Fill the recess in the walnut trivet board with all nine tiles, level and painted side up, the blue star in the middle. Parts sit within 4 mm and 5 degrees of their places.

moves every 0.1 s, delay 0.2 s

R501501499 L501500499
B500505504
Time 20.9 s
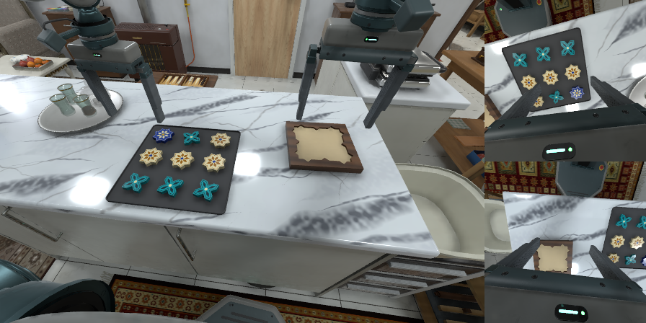C548 R549565337500600500402500521128e623513298 L432579360500600500402500521128e371495302 E512548

B500516515
B500532530
B500546543
L491504500 B500555551
B499558554
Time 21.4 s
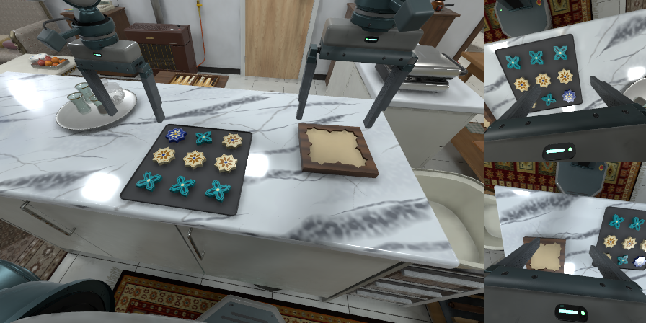C548 R548566337499600500402499521128e624514297 L431578360499600500402499521128e372495304 E512548

B499555552
B499547545
R506500496 B499534533
B500518517
hold
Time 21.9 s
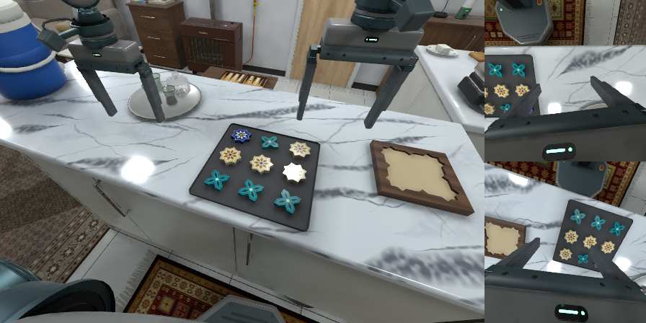C548 R550565337501600500402501521128e628513296 L432579360501600500402501521128e375495303 E512548

hold
hold
hold
hold
hold
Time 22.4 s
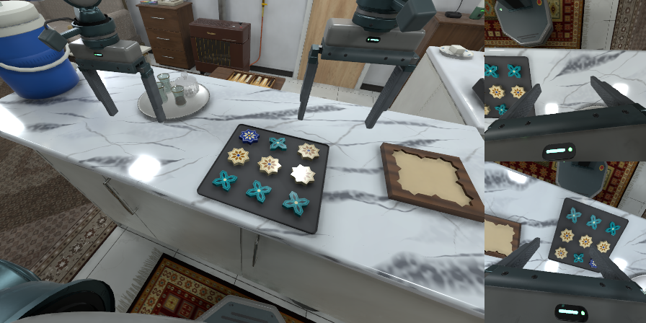C548 R549566337500600500402500521128e622514298 L432579360500600500402500521128e370495303 E512548

hold
hold
hold
hold
hold
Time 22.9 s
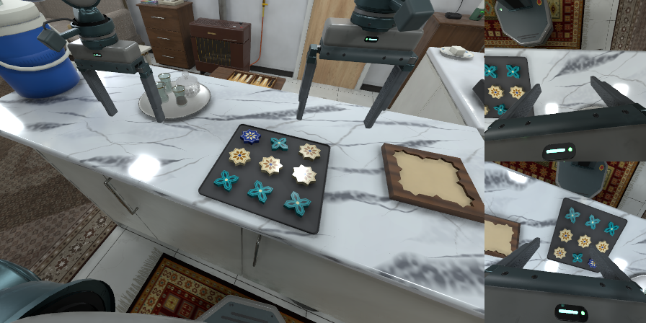C548 R549565337500600500402500521128e623513299 L432579360500600500402500521128e371495302 E512548

hold
E488498
E462495
E429490
E405487
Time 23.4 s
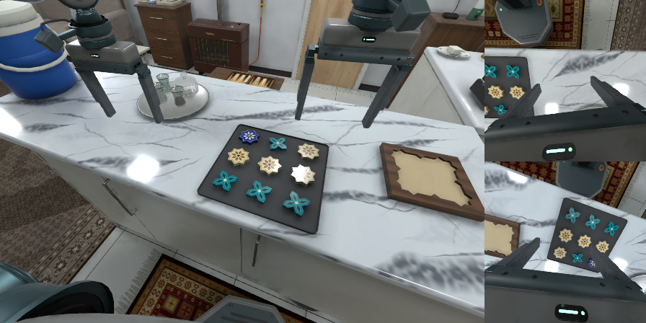C548 R547565338500600500402500519128e622514301 L429579359500600500402500519128e369495300 E511548

E401486
E419488
hold
hold
hold
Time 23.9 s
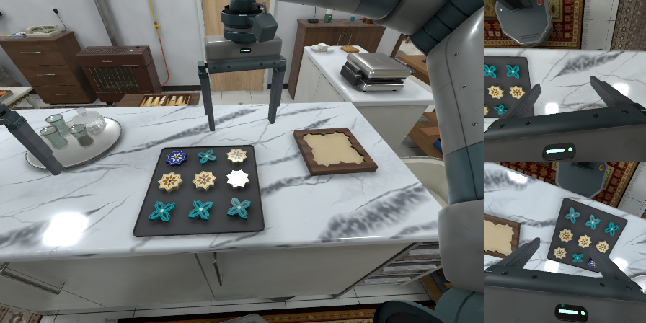C544 R497567347500600500403500476128e581515345 L382580316500600500403500476128e352497238 E486545

hold
hold
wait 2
R499502500500501500460
R492506502500502500460
R482512505500505500460
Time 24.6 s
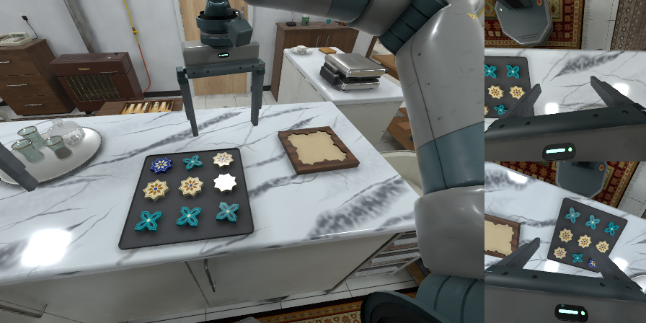C544 R491567347500600500404500471128e575515349 L378580310500600500404500471128e352497230 E483544

R470518508500507500481
R461522511500509500500
R452527514500511500500
R447530516501512501500
R443532517501512501500
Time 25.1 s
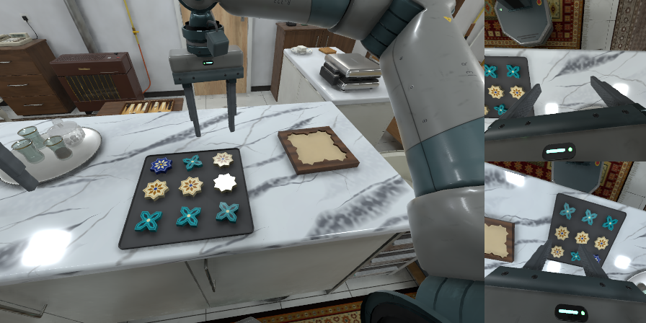C544 R483571349501600499402500478069e567517351 L378580310500600500404500471128e352497230 E483544

R442533517501511501500
R442533517501511501500
R442533517501512501500
R442533517501512501500
R443534517501512501500
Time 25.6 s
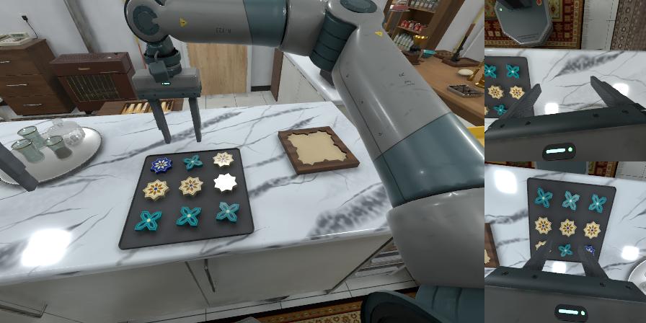C544 R460584356501600499400501495069e544524353 L378580310500600500404500471128e352497230 E483544

R445538516501511501500
R451541514501510501500
R462543511502508501500
R475542508502506501500
R487536504
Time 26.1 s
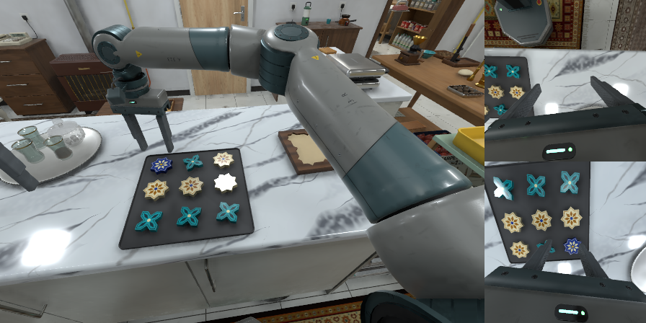C544 R437599364501600499401501511069e520533349 L378580310500600500404500471128e353497230 E483544

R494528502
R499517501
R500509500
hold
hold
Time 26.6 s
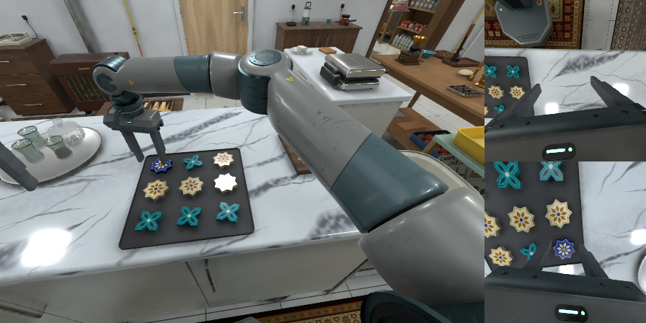C544 R430612366500600500401500516069e513542347 L378580310500600500404500471128e353496230 E483544

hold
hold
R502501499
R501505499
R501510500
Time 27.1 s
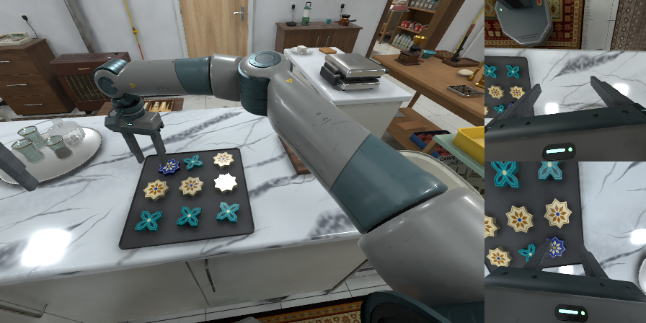C544 R429613366500600500401500516069e513542348 L378580310500600500404500471128e353497230 E483544

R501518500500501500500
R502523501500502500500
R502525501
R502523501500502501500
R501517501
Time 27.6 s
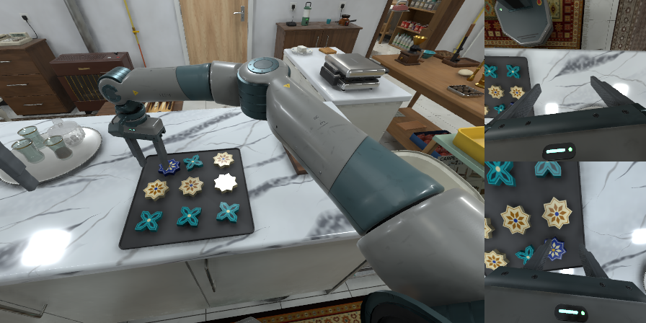C544 R429619366500600500402500518069e513545348 L378580310500600500404500471128e353497230 E483544

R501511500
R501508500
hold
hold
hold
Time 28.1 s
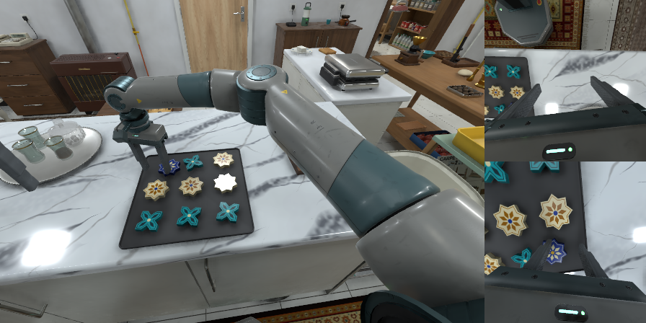C544 R429623367500600500402500519069e512549348 L378580310500600500404500471128e352497231 E483544

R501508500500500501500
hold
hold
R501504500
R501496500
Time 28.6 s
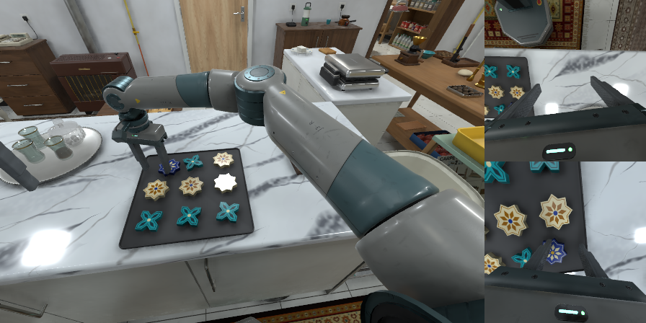C544 R429623367501600500402501519069e511549348 L378580310500600500404500471128e352497231 E483544

R505488499
R515483496500499502500
R523484493
R524492492
R518499494
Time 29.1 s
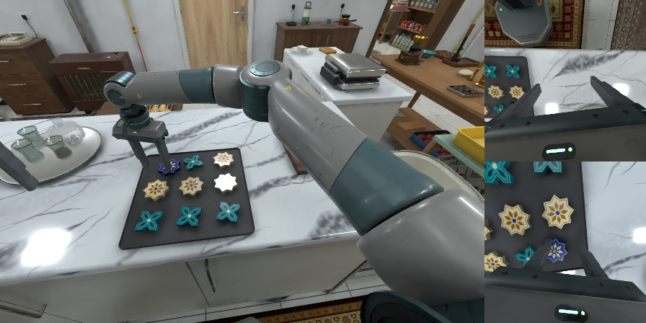C544 R432620366500600500402500518069e514547348 L378580310500600500404500471128e353497230 E483544

hold
hold
R502501499
hold
hold
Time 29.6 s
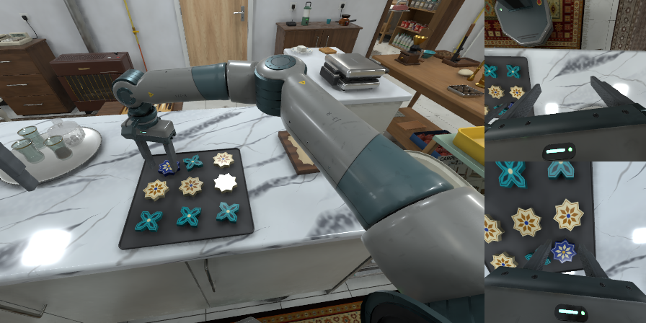C544 R437619365500600500402500518069e521545351 L378580310500600500404500471128e353497230 E483544

R502501499
R501504499
R501509499
R501513499
R502515499
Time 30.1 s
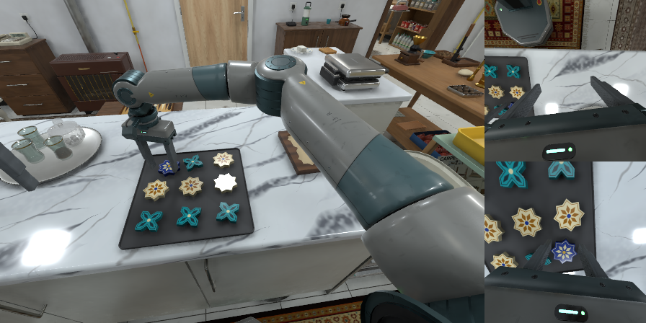C544 R437619365500600500402500518069e521545351 L378580310500600500404500471128e353497230 E483544

R502513499
R502510499
R501506500
hold
hold
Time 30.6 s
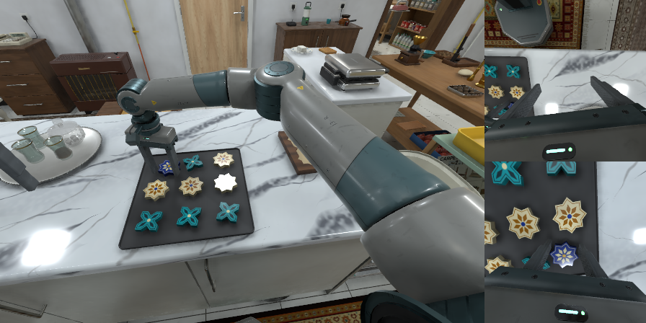C544 R437624365500600500402500518069e521548351 L378580310500600500404500471128e353497230 E483544

R501501499
hold
hold
R502500499500500500475
hold
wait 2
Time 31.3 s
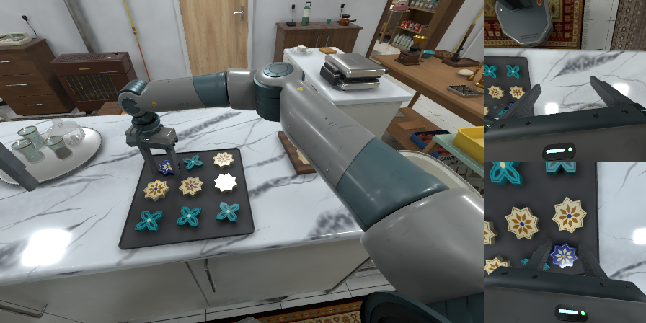C544 R437625365500600500402500518055e521549351 L378580310500600500404500471128e353497230 E483544

R501497499
R502489500
R506480500
R515472502501501500500
R526470504500502500500
R540472508500504500500
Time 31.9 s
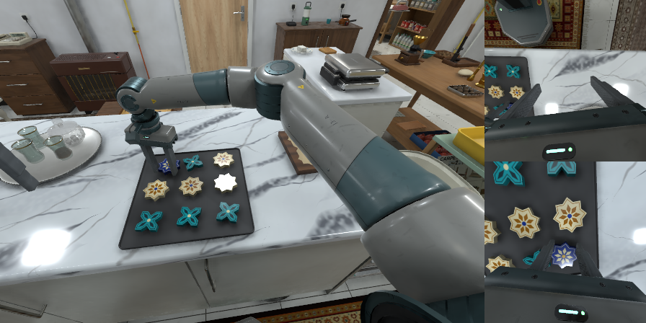C544 R438622365500600500402500518054e522547351 L378580310500600500404500471128e353497230 E483544

R552477510500505500500
R561483512500506500500
R566489512500506500500
R569494513499506500500
R570497513499506499500
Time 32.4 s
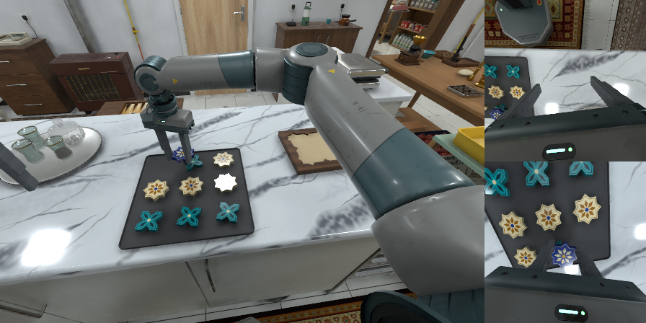C544 R453612368499600501403499523054e538540355 L378580310500600500404500471128e353497230 E483544

R571499514499506499500
R571500514500506499500
R571501514500506500500
R571501513500506500500
R570501513500506500500
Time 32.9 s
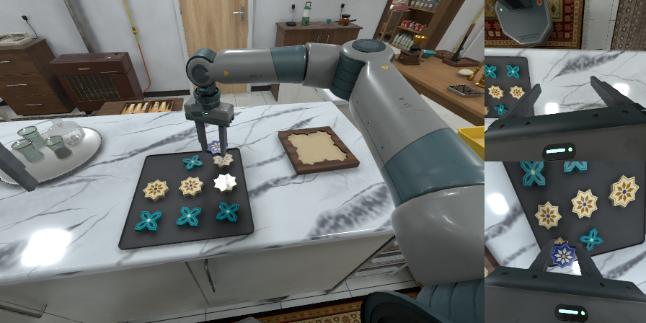C544 R481610374500600500405500531054e565539356 L378580310500600500404500471128e352497230 E483544

R570501513500506499500
R570500513500506499500
R570500513500505499500
R570500514500506500500
R570501513500506500500
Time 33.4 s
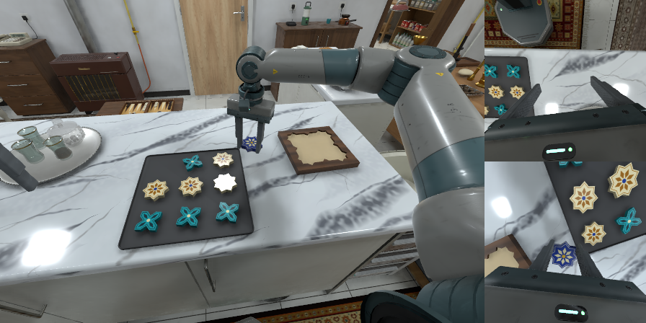C544 R510610379499600500408499539054e591541351 L378580310500600500404500471128e352497230 E483544

R570501513500506500500
R570501513500506499500
R570502514500506499500
R568504513500506499500
R563508512500506499500
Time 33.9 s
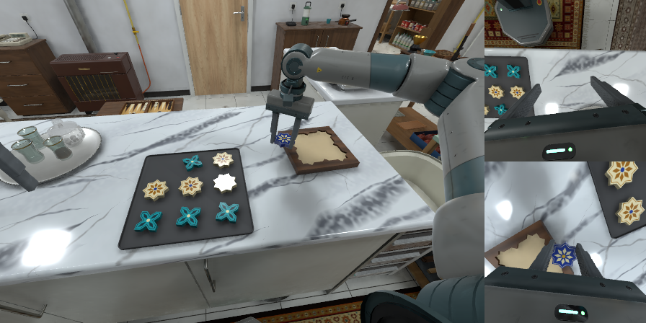C544 R538610385499600500412499547054e612544341 L377580310500600500404500471128e352497230 E483544

R555510510500506500500
R543513508500505500500
R531513505501505500500
R518512503501504499500
R510509501
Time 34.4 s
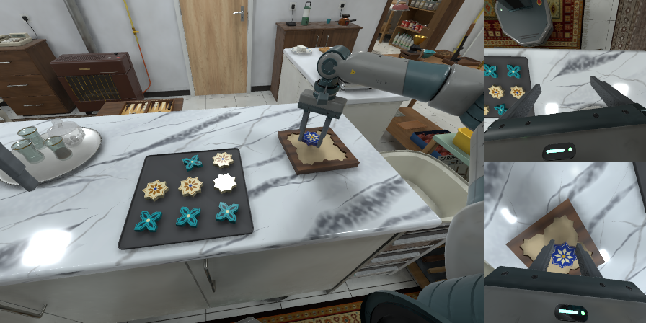C544 R563613390499600499416499554054e626548332 L377580310500600500404500471128e352497230 E483544

hold
R501503499
hold
R500501499
hold
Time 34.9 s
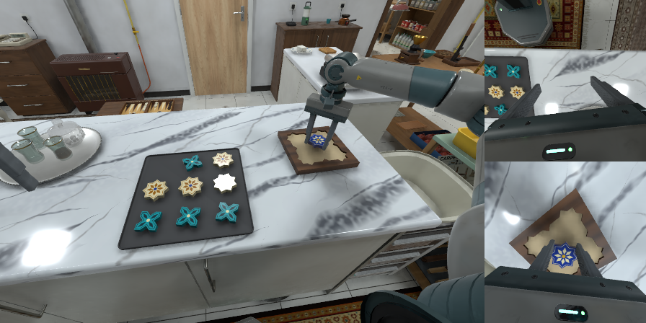C544 R568617391500600500418500557054e628549330 L377580310500600500404500471128e352497230 E483544

hold
R499500499500501500500
R497501499
R496502498
R497505499500501500500
R498506499
R500507499
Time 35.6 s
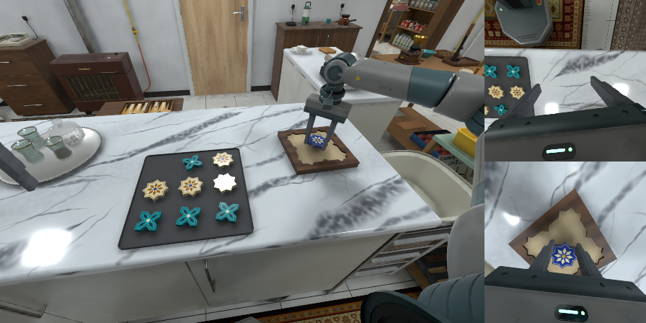C544 R567617391500600500418500558054e627549330 L377580310500600500404500471128e352497230 E483544

R500507499
R500508499
R500508499
R500508499
R500506498
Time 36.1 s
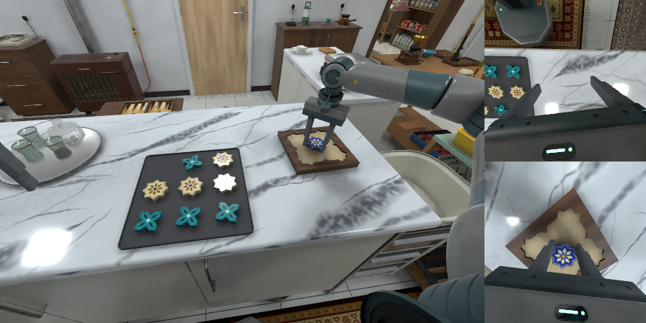C544 R567620391500600500419500558054e627551331 L377580310500600500404500471128e352497230 E483544

hold
hold
R500503498500500500515
R500502499
R500499499
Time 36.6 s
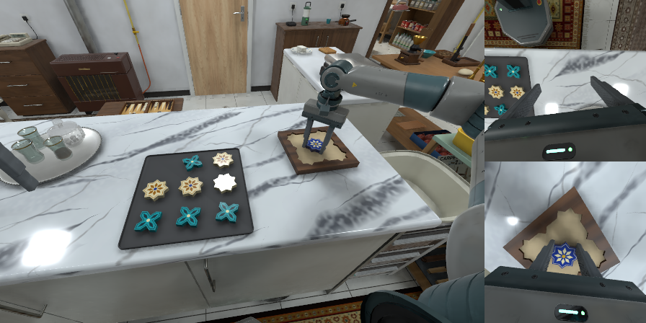C544 R567622391500600500419500558054e627551331 L377580310500600500404500471128e352497230 E483544

R499492499
R497486498
R489481497500501500500
R479479496500502500500
R464479494500504500500
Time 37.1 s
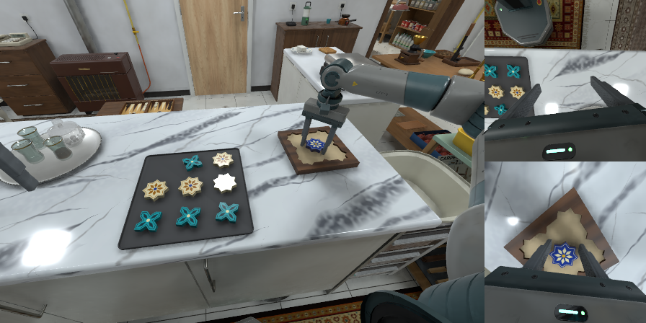C544 R567620391500600500419500558069e627551331 L377580310500600500404500471128e352497230 E483544

R452482492500505500500
R440487489500506500500
R434491488500507500500
R430495487500507500500
R429498487500507500500
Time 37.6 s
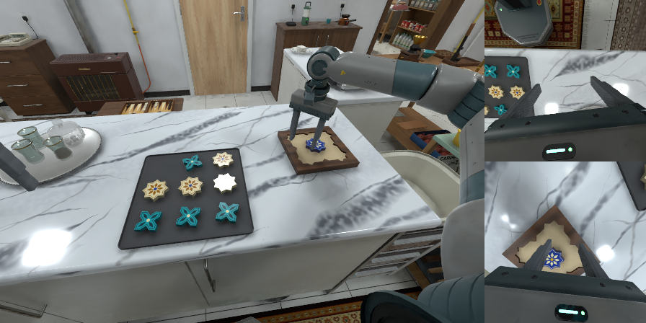C544 R552612389500600500422500563069e620548337 L377580310500600500404500471128e352497230 E483544

R428500487500507500500
R428500488500507501500
R428500488500507501500
R429500488500506501500
R429501487500506501500
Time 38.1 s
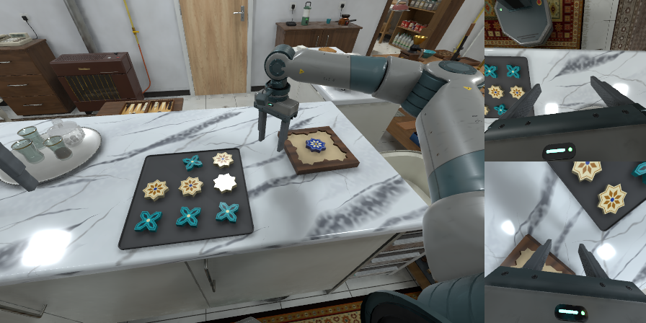C544 R523611384501600500429500570069e600547348 L378580310500600500404500471128e352497230 E483544

R429501487500507501500
R429500487500507500500
R429500488500507500500
R429501488501507500500
R430504488501507501500
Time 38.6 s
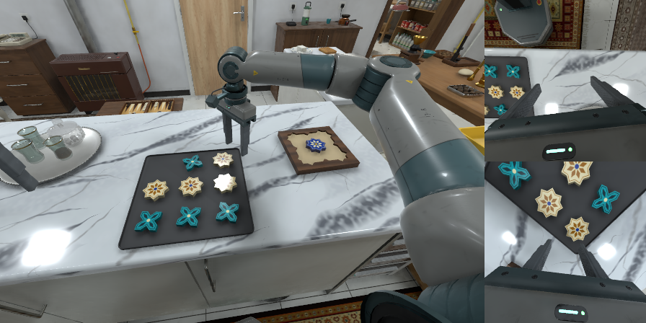C544 R493611380500600500436501577069e575547356 L378580310500600500404500471128e352497230 E483544

R434508488501506501500
R441511489500506501500
R453514491500506501500
R465516494501506501500
R479515496501505501500
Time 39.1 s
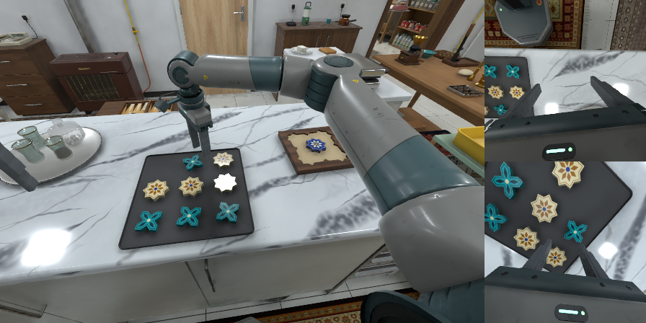C544 R465612375501600500444501583069e548547357 L378580310500600500404500471128e352497230 E483544

R489512498501504501500
R496508499
R499505499
hold
hold
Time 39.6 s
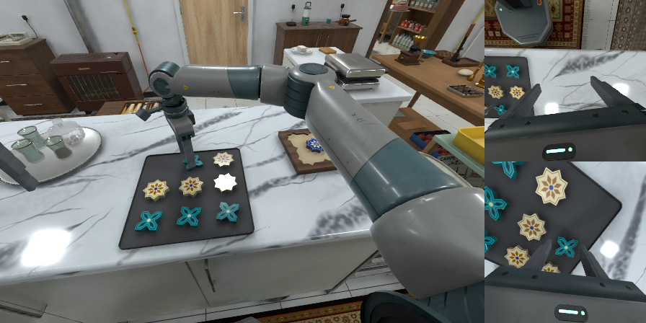C544 R455618374500600500450500586069e538550356 L378580310500600500404500471128e353497230 E483544

hold
R501501499
R501505501500502500500
R500510502500503500500
R499514503500504500500
R499516502500504500500
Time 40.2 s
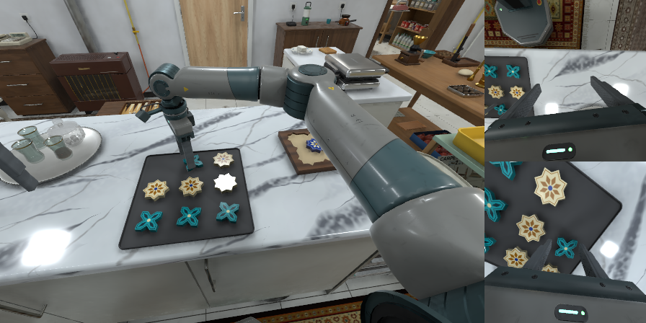C544 R455619374500600500450500587069e538551356 L378580310500600500404500471128e352497230 E483544

R500513501
R501510500
hold
hold
hold
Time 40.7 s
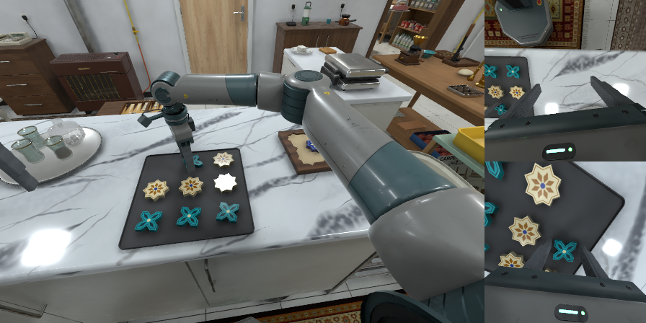C544 R454624375500600500454500589069e537554356 L378580310500600500404500471128e353497230 E483544

hold
R501501499500500500475
hold
hold
hold
R502496499
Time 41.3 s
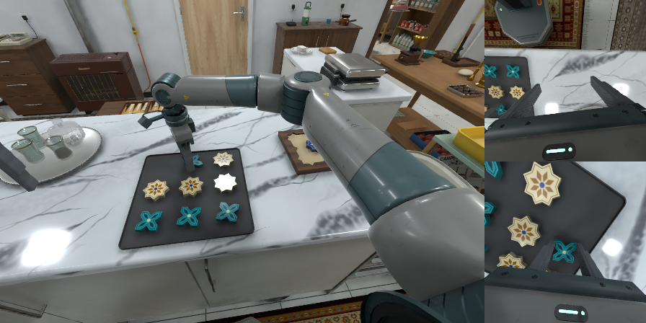C544 R454625375500600500454500589055e537554356 L378580310500600500404500471128e352497230 E483544

R503487500
R508478501
R517471502500501501500
R529470504500503500500
R543472507500504500500
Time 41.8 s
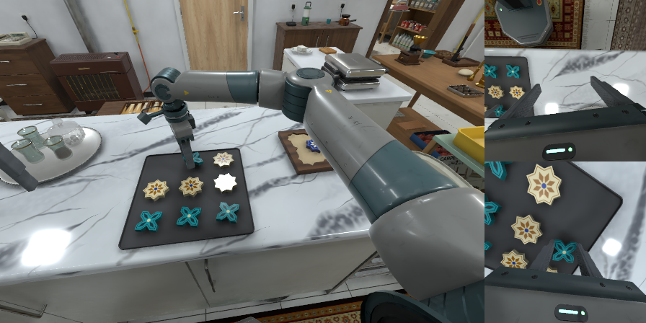C544 R455620375500600500454500589054e538553356 L378580310500600500404500471128e353497230 E483544

R555478510500505500500
R564484512500505500500
R569491512499505500500
R572496512499505500500
R572499512499506499500
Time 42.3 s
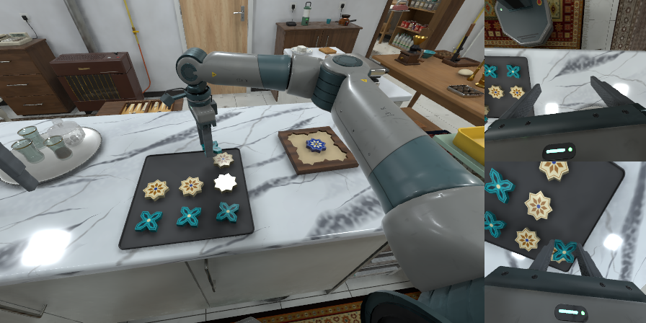C544 R474610379499600501460499591054e555547357 L378580310500600500404500471128e352497230 E483544

R572500513500506499500
R572500513500506499500
R572500513500505500500
R572500512500505500500
R572501512500505500500
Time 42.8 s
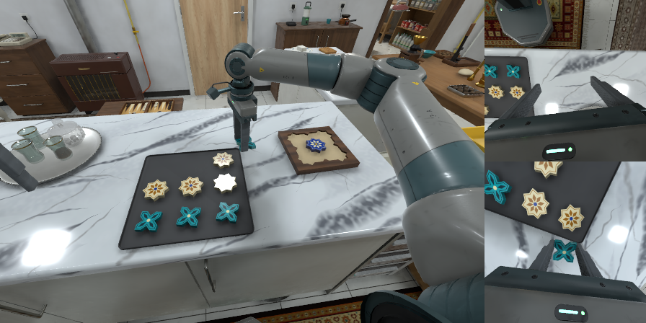C544 R503610384500600500467500594054e581547355 L378580310500600500404500471128e352497230 E483544

R572502512500506499500
R572503513500506499500
R569505512500506499500
R564508512500506500500
R555511509500505500500
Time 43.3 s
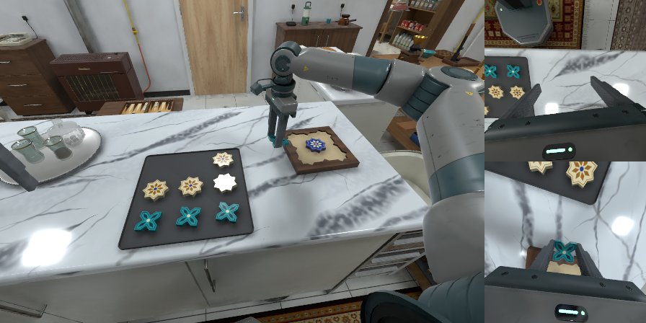C544 R532610390500600500475500597054e604549347 L378580310500600500404500471128e352497230 E483544

R543513507500505500500
R529513504500504499500
R517511502500504499500
R508509501
hold
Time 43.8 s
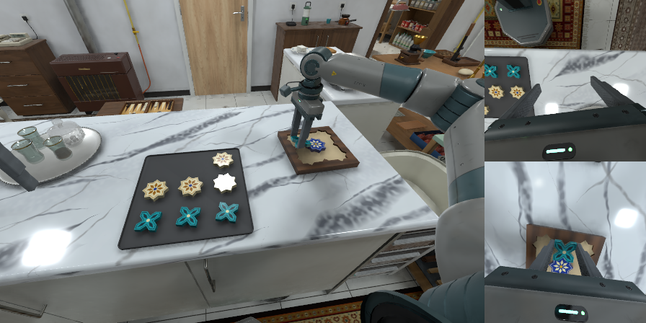C544 R552615393500600500482500598054e617552339 L377580310500600500404500471128e352497230 E483544

R501503499
hold
hold
hold
hold
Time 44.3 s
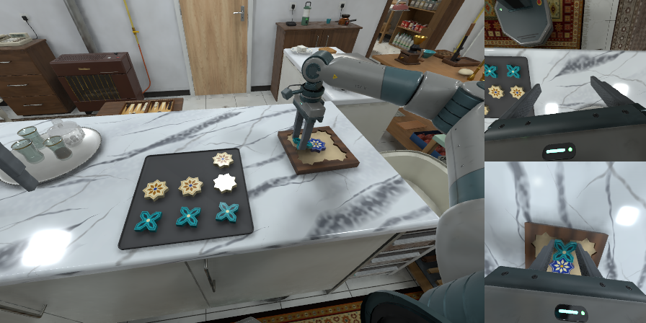C544 R553616393500600500483500599054e618553338 L377580310500600500404500471128e352497230 E483544

R500502500
R500504500
R500506499
R500507499
R501508499
R501508499
R501508499
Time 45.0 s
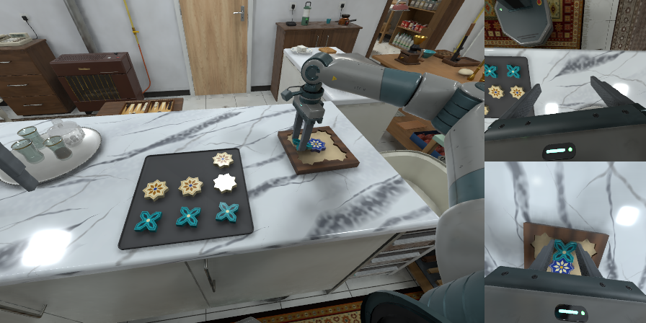C544 R553618394500600500483500599054e618554338 L377580310500600500404500471128e352497230 E483544

R500508499
R500506499
R500504499
hold
hold
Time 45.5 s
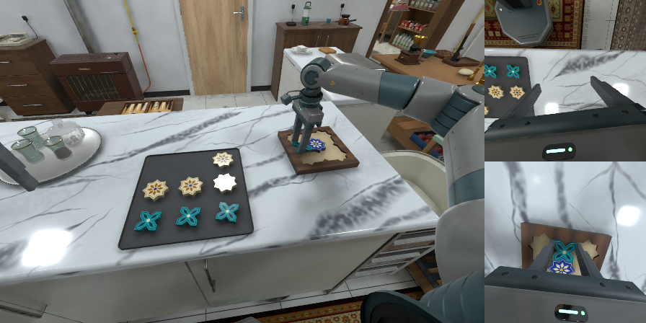C544 R553621394500600500483500599054e618555338 L377580310500600500404500471128e352497230 E483544

R500502499500500500515
R500501499
R500498499
R499491498
R496484494
R490480487501502500500
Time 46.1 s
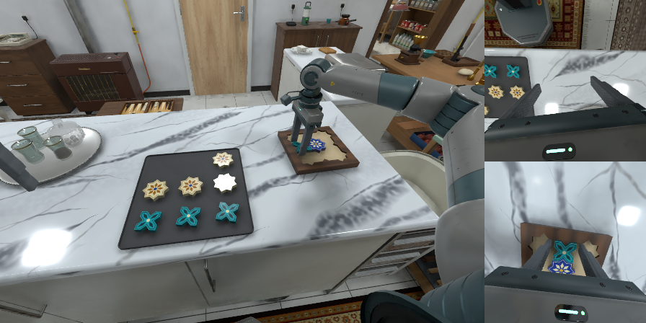C544 R553621394500600500483501599069e618555338 L377580310500600500404500471128e352497230 E483544

R482479478500503500500
R473482468500504500500
R465485459500505500500
R459489452500506500500
R455493447500507500500
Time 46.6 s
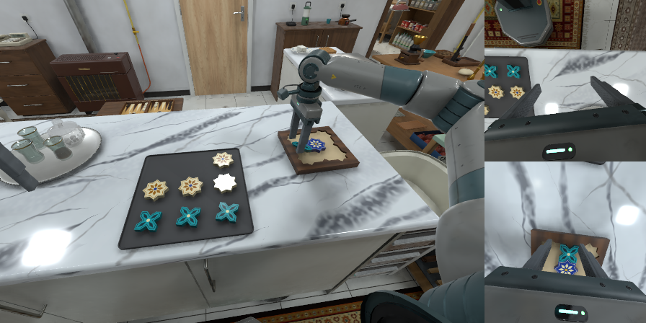C544 R548614388500600500486500599069e617552339 L377580310500600500404500471128e352497230 E483544

R453497444499507501500
R452499444499507501500
R452501444499506501500
R452501444499506500500
R452501444499506500500
